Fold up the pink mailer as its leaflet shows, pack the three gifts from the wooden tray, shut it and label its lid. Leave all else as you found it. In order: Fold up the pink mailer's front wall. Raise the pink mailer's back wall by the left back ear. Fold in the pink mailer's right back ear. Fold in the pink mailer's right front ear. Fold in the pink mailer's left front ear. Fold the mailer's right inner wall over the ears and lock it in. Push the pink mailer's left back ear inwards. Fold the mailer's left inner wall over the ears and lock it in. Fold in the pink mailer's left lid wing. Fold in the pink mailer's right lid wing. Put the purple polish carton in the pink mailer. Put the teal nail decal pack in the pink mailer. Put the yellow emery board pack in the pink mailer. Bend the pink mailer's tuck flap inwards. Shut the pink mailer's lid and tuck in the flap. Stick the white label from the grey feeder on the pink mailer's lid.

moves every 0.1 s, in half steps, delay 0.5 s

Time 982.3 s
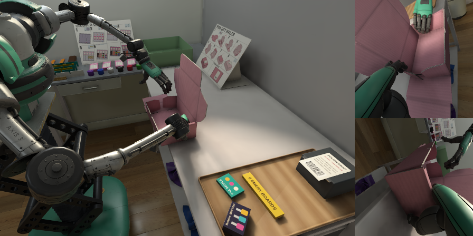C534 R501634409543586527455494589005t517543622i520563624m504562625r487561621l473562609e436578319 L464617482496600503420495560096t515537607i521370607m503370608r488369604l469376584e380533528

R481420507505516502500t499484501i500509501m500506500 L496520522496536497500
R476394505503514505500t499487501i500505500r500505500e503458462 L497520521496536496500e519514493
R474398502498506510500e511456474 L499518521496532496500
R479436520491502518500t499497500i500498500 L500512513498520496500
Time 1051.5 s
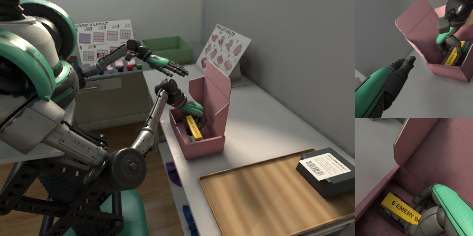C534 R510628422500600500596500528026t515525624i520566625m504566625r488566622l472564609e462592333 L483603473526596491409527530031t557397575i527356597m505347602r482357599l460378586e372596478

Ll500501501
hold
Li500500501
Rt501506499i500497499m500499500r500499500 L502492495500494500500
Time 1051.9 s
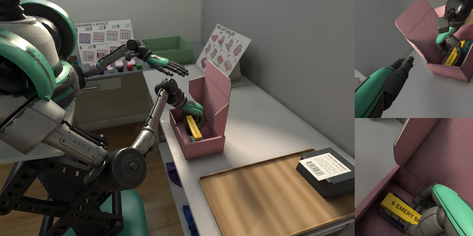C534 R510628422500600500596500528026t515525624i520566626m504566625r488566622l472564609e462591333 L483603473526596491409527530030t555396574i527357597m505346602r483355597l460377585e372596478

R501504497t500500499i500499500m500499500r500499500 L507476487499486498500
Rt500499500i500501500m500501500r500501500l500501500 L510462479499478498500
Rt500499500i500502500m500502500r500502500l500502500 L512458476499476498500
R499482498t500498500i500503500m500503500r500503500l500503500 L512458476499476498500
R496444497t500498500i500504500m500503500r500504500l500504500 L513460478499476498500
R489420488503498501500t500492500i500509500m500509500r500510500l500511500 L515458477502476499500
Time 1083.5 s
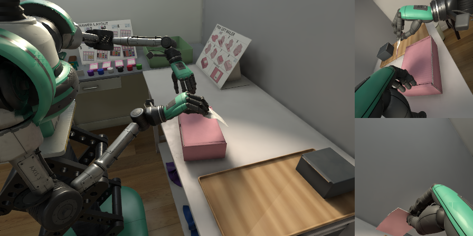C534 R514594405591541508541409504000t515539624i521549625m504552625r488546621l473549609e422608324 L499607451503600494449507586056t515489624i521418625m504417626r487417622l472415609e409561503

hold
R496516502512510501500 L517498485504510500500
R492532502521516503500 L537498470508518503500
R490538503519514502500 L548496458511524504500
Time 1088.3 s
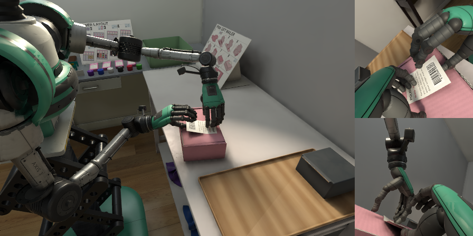C534 R505609406591541504541409491047t517513625i521575625m504576625r488576622l473578609e418608327 L523615415499600510489490599057t515489624i521417626m504417625r487417622l472415609e448561466

hold
Li501501501m499499502
R504502500
hold
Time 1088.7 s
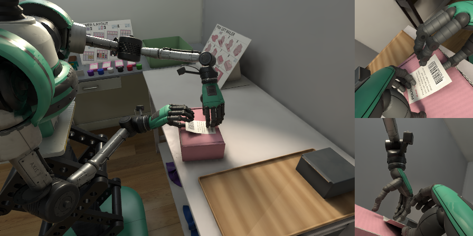C534 R503609406591541504541409491044t516516625i521575625m504576625r488576622l473578609e417608327 L523615415499600510489490599057t515489624i520416625m505417625r487417622l472415609e448561466

Li500501500m499499501
hold
hold
R493500499
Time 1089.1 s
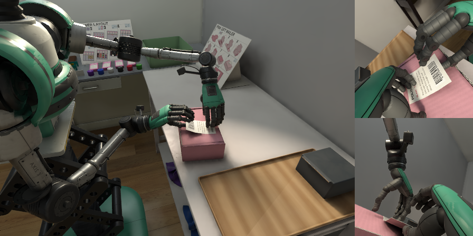C534 R504609406591541504541409491042t515518625i521575625m504576625r488576622l473578609e417608327 L523615415500600510489490599057t515489624i521417625m504417625r487417622l472415609e448561466

R485500497
R480498488497498504500
R481496471493496508500
R485492440488492515500 Li500500499
R495488415483488520500e476478400
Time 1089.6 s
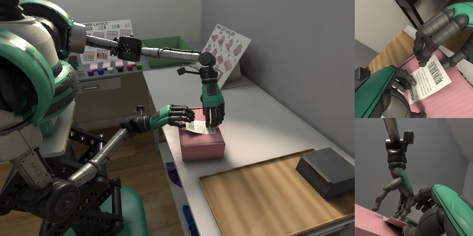C534 R504609406591541504541409491042t515518625i521575625m504576625r488576622l473578609e417608327 L523615415500600510489490599056t515489624i521418626m504418625r487417622l472415609e448561466

R526488410486490516500e499474404
R557496422493494508500
R569514447 Li500500501
R560528472
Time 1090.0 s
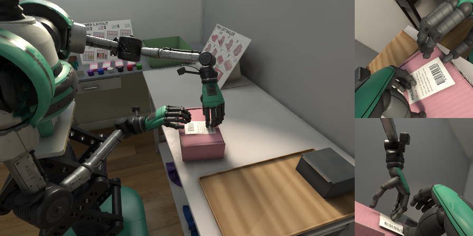C534 R500608400589546505546411496042t515518625i521575625m504576625r488576622l473578609e413607319 L523615415500600510489490599056t515489624i521418625m504417625r487417622l472415609e448561466

R535534489
R514532497
R502526499t500496500
Rt499490501 Lm500498501
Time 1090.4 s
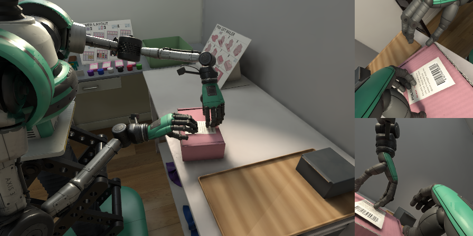C534 R508608384585553507553415504042t515518625i521575625m504576625r488576622l473578609e415603304 L523615415500600510489490599056t515489624i521418625m504418625r487417622l472415609e448561466

Rt499487501
Rt499484501 Lm501498501
Rt499482501
R503516501t499480501 L498510514i500500499
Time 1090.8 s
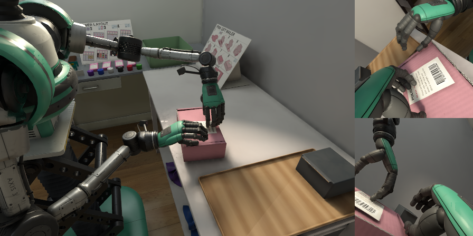C534 R512612383585552507552415504033t515528623i521575625m504576625r488576622l473578609e417603304 L523615415500600510488490599056t515489624i521418626m503418625r487417622l472415609e448561466

R503522501t499478501 L497512538501496502500e490498525
R501524502t499477501 L497512533
R501524502498500501500t498475501 L501512497504496503500m501502500
Rt498473501 L507512456i500500501m501504500
Rt498471501 L508510436m501502501
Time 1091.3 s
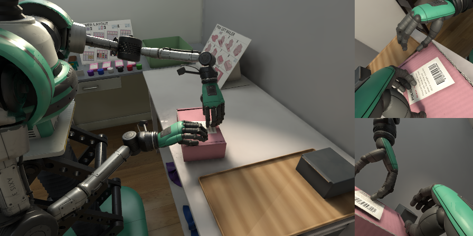C534 R512613383585553507553415504033t516528623i521575625m504576625r488576622l473578609e417603304 L523615415500600510488490599056t515489624i521418626m503418625r487417622l472415609e448561466

Rt499469500 L498510443
Rt499468500 L476510465i500495500m500496501
Rt499466499 L460512487i500494500m500495501
Rt499466498 L453512495i500494500m500495501
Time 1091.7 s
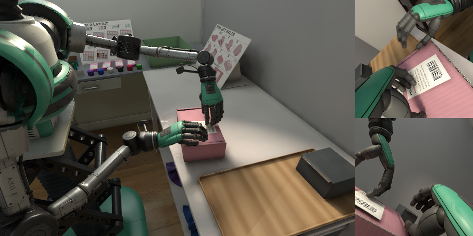C534 R512613383585553506553415504033t515528623i521575625m504576625r488576622l473578609e417603304 L523616417499600509486491599055t515489624i521418625m504419625r487417622l472415609e447561469

Rt499465498 L459512512m500496501
Rt499465497 L474512538i501497501
Rt499466497 L489512562
Rt499467498 L494512572i500502500e479494538
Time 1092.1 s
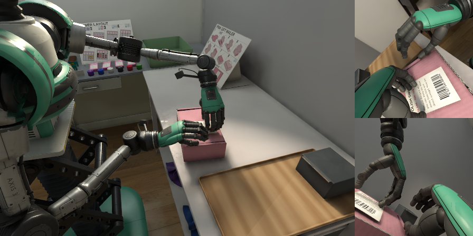C534 R512612383585553507553415503035t516525624i521575625m504576625r488576622l473578609e417603305 L521615408499599510486490598054t515489624i520420625m504420625r487417622l472415609e448561465

Rt498469498 L486508561i500503500m500504501
Rt498471498 L471504535m500509501
Rt499473498 L458504510m500509500
Rt500474498 L453512497m500507500
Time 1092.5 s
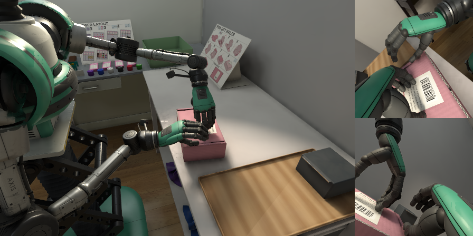C534 R513612383585553507553415503037t517524625i521575625m504576625r488576622l473578609e417603305 L514615413500600509486491599061t515489624i521414626m504412625r487417622l472415609e442564474

Rt500475498 L464514482
Rt500475499 L485512461m500501500
Rt501476499 L499512440i501499500m500499500
Rt501476500 L507510429i501495500m500497500
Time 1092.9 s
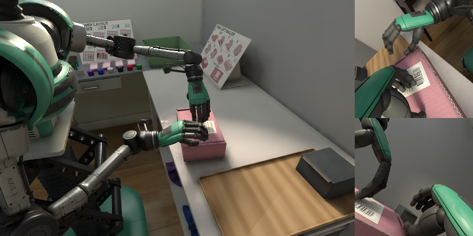C534 R512612383585553507553415503035t516525624i521575625m504576625r488576622l473578609e417603304 L510615420500600510486490599057t515489624i521417626m504416626r487417622l472415609e439563480

R502518499t502477500 L508502445i501493500m500495500
R504502500500498500500t502477500 L505488470i500491500m500494501
R507486501499496498500 L504474494m500495501
R505474502499494498500 L502464504i500499500
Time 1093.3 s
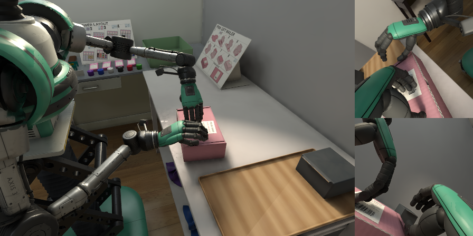C534 R512612383584553506553415504032t515528623i521575625m504576625r488576622l473578609e417603304 L504616415499600510485490598051t515489624i521423625m504423625r487417622l472415609e435565483

R503470496 L496470522497496499500i500502500m500500499e492484524
R499466489t499496500 L490482555495488498500m500501500
R497472481t498507502 L483490582492480497500
R494478471t497510502 L481494590490476498500
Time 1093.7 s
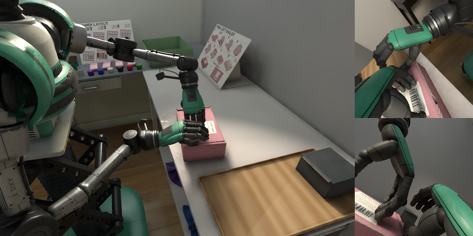C534 R513611383584554507554416504038t517523622i521575625m504576625r488576622l473578609e417603304 L505615406498599511486489598057t515489624i521416625m504418625r487417622l472415609e440565477

R493486463t498509502 L481496590490476498500
R494488461 L482496588490478498500
R495488460e497474459 L483496587491478496500
R495488460e498472456 L482496588492478497500
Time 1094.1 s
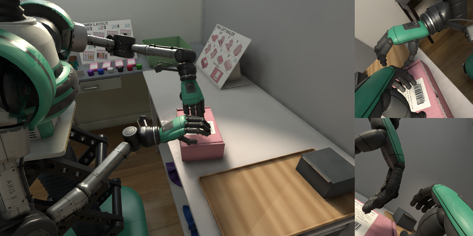C534 R514605382584554509553416505053t517508622i521575625m504576625r488576622l473578609e418602302 L504610413499600509481491598056t515489624i521417625m504417625r487417622l472415609e438563482

R494488458e494472458 L483494590492476497500
R494490461 L482496588490478498500
R495492469 L486496570492482497500
L494498537
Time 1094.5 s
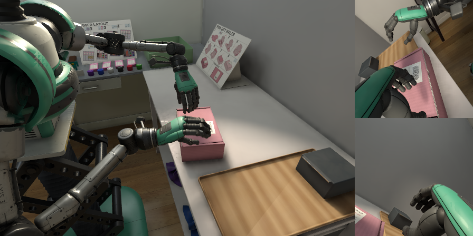C534 R512602374584553509553415506042t515518625i521575625m504576625r488576622l473578609e416598293 L500608433501600501463500593056t515489624i521417625m504418626r487417622l472415609e420563497

R500500496 L500500509
hold
hold
hold
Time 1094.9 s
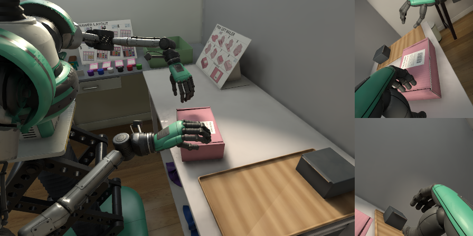C534 R511600367584553509553415506042t515518625i521575625m504576625r488576622l473578609e415594287 L496607448503600495451506587056t515489624i521417625m504418626r487417622l472415609e410560503

hold
R497500499
hold
hold
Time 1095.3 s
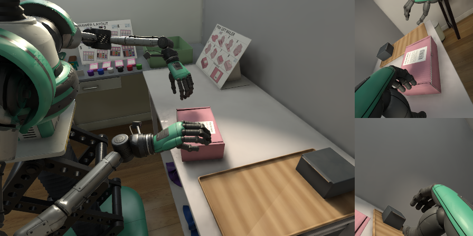C534 R511600365584553509553415505042t515518625i521575625m504576625r488576622l473578609e415592286 L496607451504600494449507586056t515489624i521417625m504418626r487417622l472415609e406560504

hold
hold
hold
hold
hold
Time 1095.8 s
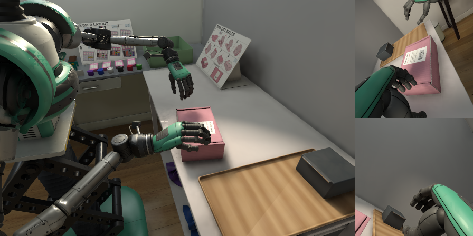C534 R511600365584553509553415505042t515518625i521575625m504576625r488576622l473578609e415592285 L496607451503600495449506586056t515489624i521417625m504418626r487417622l472415609e406560504

hold
hold
hold
hold
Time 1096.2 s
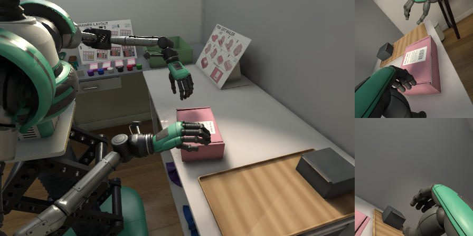C534 R511600365584553509553415505042t515518625i521575625m504576625r488576622l473578609e415592285 L496607451504600495449506586056t515489624i521417625m504418626r487417622l472415609e406560504

hold
hold
hold
hold
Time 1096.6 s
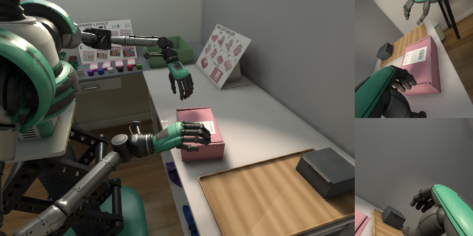C534 R511600365584553509553415505042t515518625i521575625m504576625r488576622l473578609e415592285 L496607451504600495449506586056t515489624i521417625m504418626r487417622l472415609e406560504

done
